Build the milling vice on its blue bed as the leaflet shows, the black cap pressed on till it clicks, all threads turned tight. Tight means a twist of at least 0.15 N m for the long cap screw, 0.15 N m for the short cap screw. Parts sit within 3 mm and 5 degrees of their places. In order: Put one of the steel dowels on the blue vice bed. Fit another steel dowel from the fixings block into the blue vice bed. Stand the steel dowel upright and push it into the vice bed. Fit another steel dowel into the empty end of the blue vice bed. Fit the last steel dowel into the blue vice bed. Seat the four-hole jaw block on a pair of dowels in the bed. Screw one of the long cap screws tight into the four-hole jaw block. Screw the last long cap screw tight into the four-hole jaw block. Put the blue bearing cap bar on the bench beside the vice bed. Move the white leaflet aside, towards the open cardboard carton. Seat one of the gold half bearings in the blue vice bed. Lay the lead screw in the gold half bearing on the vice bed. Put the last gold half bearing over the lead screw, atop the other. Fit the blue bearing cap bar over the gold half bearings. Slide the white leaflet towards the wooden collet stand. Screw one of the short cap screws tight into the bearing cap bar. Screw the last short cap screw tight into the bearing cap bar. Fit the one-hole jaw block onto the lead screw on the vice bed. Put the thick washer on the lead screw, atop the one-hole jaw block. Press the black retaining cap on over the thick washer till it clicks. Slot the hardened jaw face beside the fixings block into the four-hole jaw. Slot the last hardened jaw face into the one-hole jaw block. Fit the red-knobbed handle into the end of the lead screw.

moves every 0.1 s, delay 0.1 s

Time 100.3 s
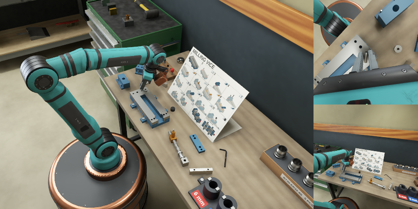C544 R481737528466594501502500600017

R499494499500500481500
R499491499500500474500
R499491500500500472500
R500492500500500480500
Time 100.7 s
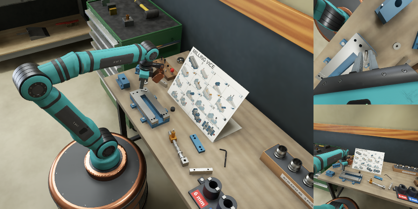C544 R481735528486599500502500600017

R500494500500500489483
hold
R500498500
hold
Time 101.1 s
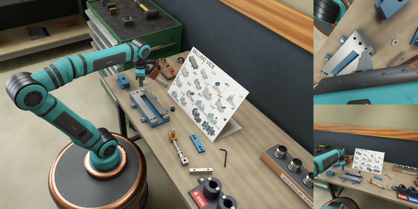C544 R481734528500600500502500600000

hold
R500504500
R500508500
R500512500
R499513500
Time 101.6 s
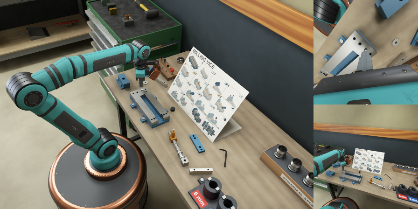C544 R481735528500600500502500600000

R499513500
R499514499
R500513499
R500512500
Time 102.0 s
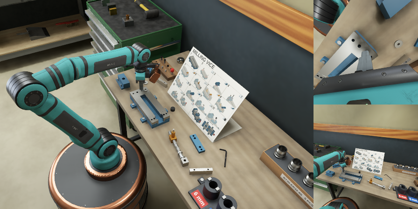C544 R481740528500600500502500600000

R500510500
hold
hold
hold
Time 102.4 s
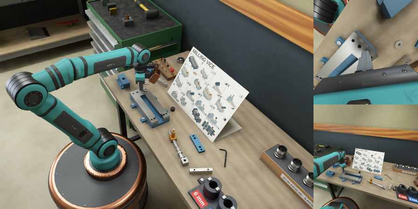C544 R481740528501600500502500600000

hold
R501497503500500500500
R502486508500499500500
R507479523500498500500
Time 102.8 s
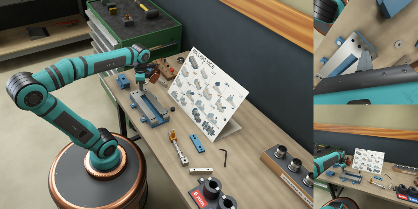C544 R481740528501600500502500600000

R513478538500496500500
R519484554500494500500
R524491565500493500500
R525494571500492500500
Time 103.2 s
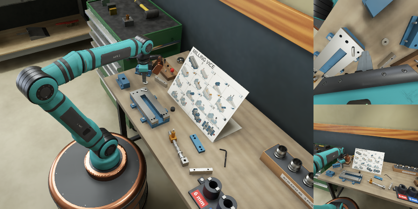C544 R486734541501600500497501600000

R526497573501492500526
R525499573501492500500
R525500572501492500500
R525502572501492500500
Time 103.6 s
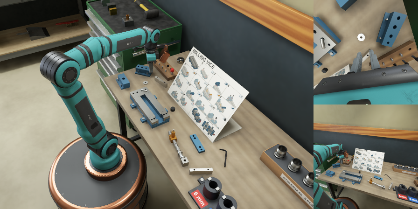C544 R495733565501600499488501599026

R525504571501492500500
R524509566501493501500
R521513558500494501500
R515517541500496500500
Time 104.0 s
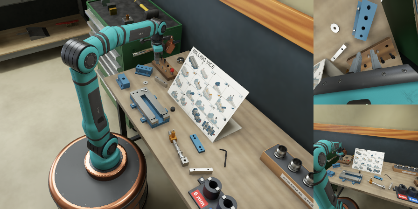C544 R504735588500600499479501598026

R509519525501497500500
R503513510
R501507502
hold
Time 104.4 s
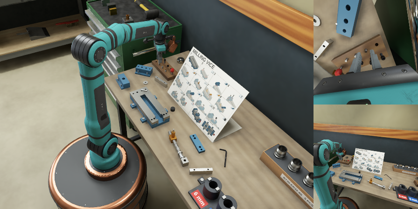C544 R507741597500600500476500597026

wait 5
R500498499
hold
hold
hold
R501505499
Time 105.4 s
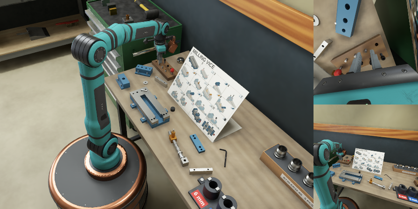C544 R507741597500600500476500597026

R502512499
R502519499
R501521499
R500517499
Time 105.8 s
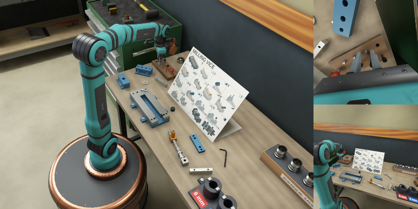C544 R508745597500600500476500597026

R500511499
hold
R500505499500500500474
hold
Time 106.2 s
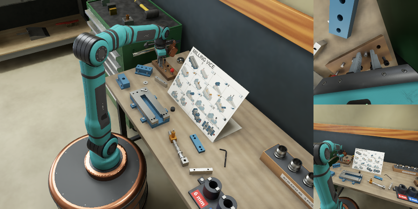C544 R508748597500600500476500597026

hold
hold
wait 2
R500491499
R499477498
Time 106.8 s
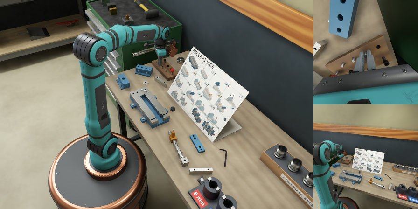C544 R508748597500600500476500597009

R497458493
R493447484
R486449467
R479456451
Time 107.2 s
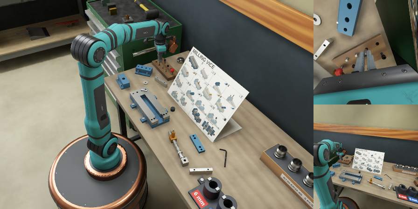C544 R507738596500600500476500597009

R472468437
R469478430
R468486426
R468491426
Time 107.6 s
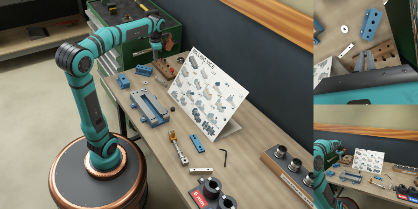C544 R499726578500600501476500597009

R467495425
R467498425
R466502425
R467506426
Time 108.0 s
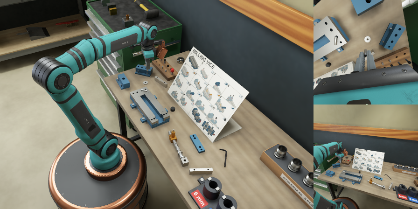C544 R488724553500600501476499597009

R470514432
R474521442
R482526460
R490526477
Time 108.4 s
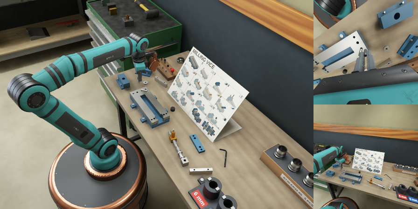C544 R478728530500600501476499597009

R496519490
hold
hold
hold
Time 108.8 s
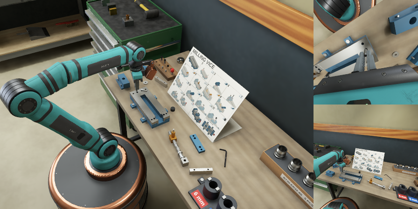C544 R475735524500600500476500597009

hold
hold
hold
R500500502
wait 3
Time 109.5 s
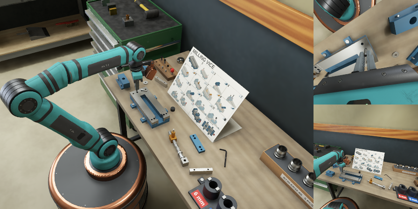C544 R475735525500600500476500597009

hold
R501502500
R502505500501500499500
R502507500
R501508499
R500509499
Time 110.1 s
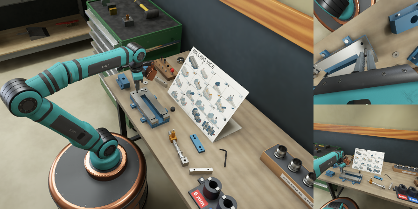C544 R476737525501600501476499597009

R500509500
hold
R500504500
hold
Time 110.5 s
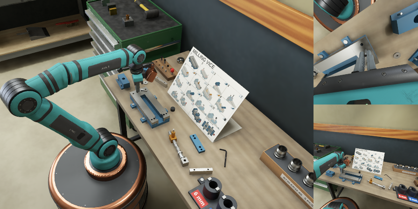C544 R476739525501600501476499597009

hold
R500501500
R500499500499500500510
R500499500499500500508
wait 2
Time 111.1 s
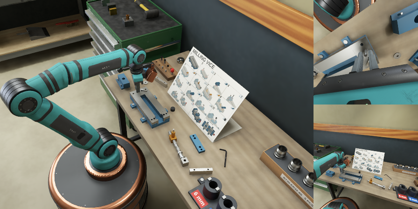C544 R476739525501600500476500597017

hold
R500495500
R500491500
R500491500
R499493500
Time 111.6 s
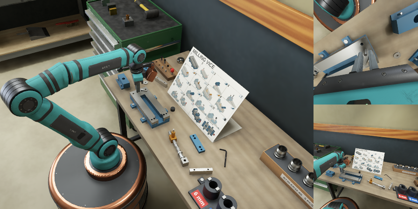C544 R476738525501600500476500597017

hold
hold
hold
R500499500500500500483
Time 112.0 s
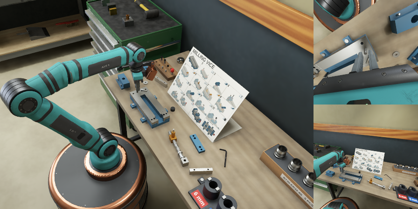C544 R476736525501600500476500597017

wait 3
R500501500
R500505500
R500510500
R500514500
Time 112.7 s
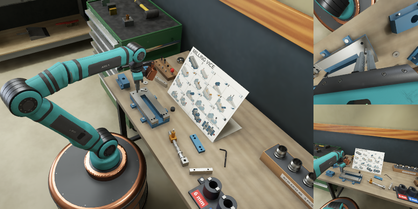C544 R476736525501600500476500597009

R500516500
R500516499
R500517500
R500519500
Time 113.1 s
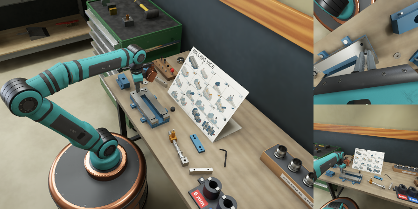C544 R476739525501600500476500597009

R500518500500500500500
hold
hold
hold
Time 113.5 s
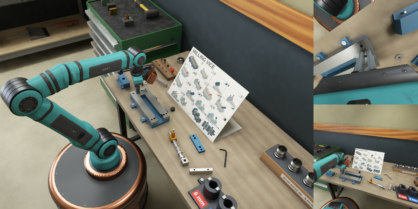C544 R476742525501600500475500597009

R499504500
R499500500500500500510
R499499500500500500508
R500499499
hold
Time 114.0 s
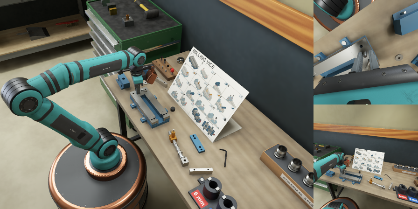C544 R476742525501600500475500597017

R500498500
R499494500
R498489500
R498485500
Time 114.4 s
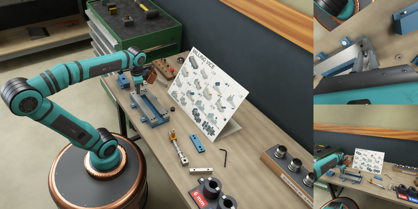C544 R476742525501600500475500597017

R497485500
R498488500
R499491500
hold
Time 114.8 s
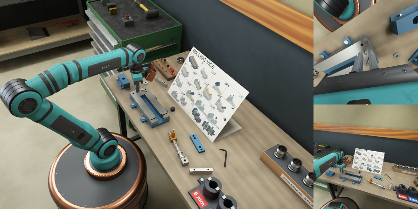C544 R475738525501600500475500597017

hold
hold
R500500500500500500483
hold
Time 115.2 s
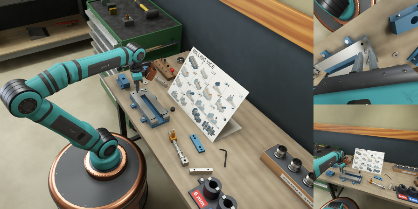C544 R475736525501600500475500597017

hold
hold
R499501500
R499505500
R499509500
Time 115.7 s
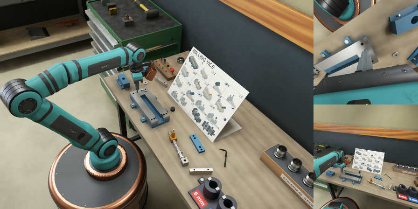C544 R475737525501600500475500597000

R500511500
R500512500
R500516500
R500518500
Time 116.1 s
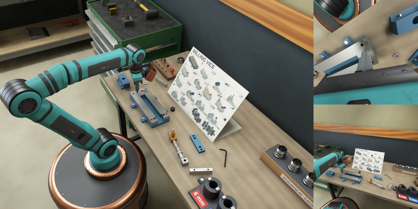C544 R475738525501600501475500597000

hold
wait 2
R501503501501502494500
R503489501503505488500
R507483502504508479500
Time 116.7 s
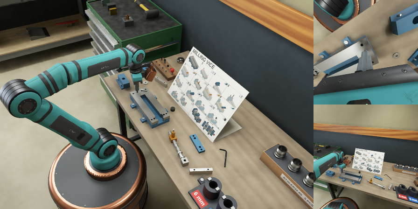C544 R475738525502600501476500597000

R510480503505511472500
R511483503505512468500
R511489504505512467500
R512493504503512468500
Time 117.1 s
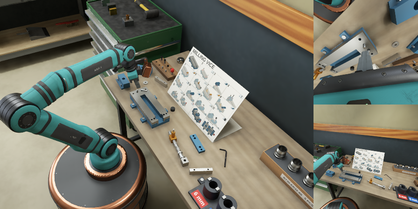C544 R478733526535594503489501599000

R512495505503511469527
R511498504502510471500
R508502503501509475500
R505504502500506483500
